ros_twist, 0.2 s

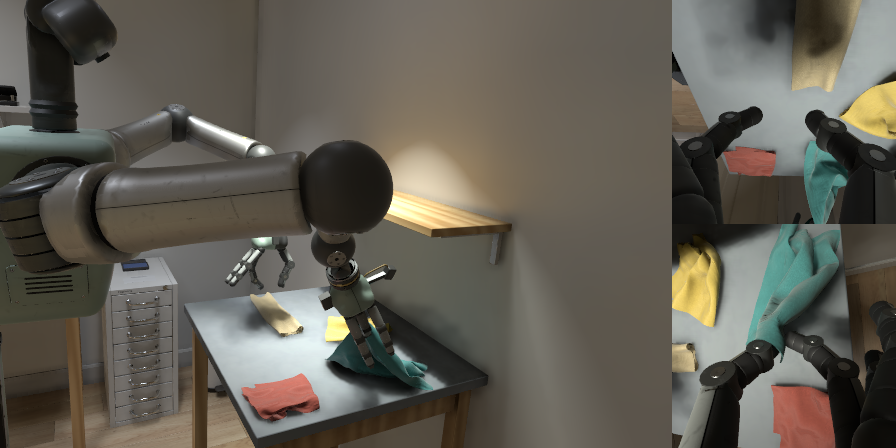R 583 -89 146, 46 29 -84, 2 -95 -31, 0, tips 0 -8 146, 23 77 145, 0 7 148, -23 82 144. L 491 237 134, 0 -19 -98, 100 2 0, 37, tips 0 28 145, 23 -103 129, 0 -26 146, -23 -103 129. Base. Camera 136 -875 560, 42 88 -22, 91 -41 7

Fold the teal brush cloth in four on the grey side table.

right_twist: {linear: {x: -0.023, y: 0.014, z: 0.067}, angular: {x: 0.28, y: 0.40, z: -0.26}}
right_gripper: {position: 0.000}
right_thumb: {thumb_x: 0.000, thumb_y: 0.000, thumb_z: 0.000}
right_index: {index_x: 0.000, index_y: 0.000, index_z: 0.000}
right_middle: {middle_x: 0.000, middle_y: 0.000, middle_z: 0.000}
right_ring: {ring_x: 0.000, ring_y: -0.007, ring_z: 0.003}
left_twist: {linear: {x: 0.000, y: 0.001, z: 0.006}, angular: {x: -0.20, y: -0.01, z: 0.00}}
left_gripper: {position: 0.037}
left_thumb: {thumb_x: 0.000, thumb_y: 0.000, thumb_z: 0.000}
left_index: {index_x: 0.000, index_y: 0.000, index_z: 0.000}
left_middle: {middle_x: 0.000, middle_y: 0.000, middle_z: 0.000}
left_ring: {ring_x: 0.000, ring_y: 0.000, ring_z: 0.000}
cmd_vel: {linear: {x: 0.000, y: 0.000}, angular: {z: 0.00}}
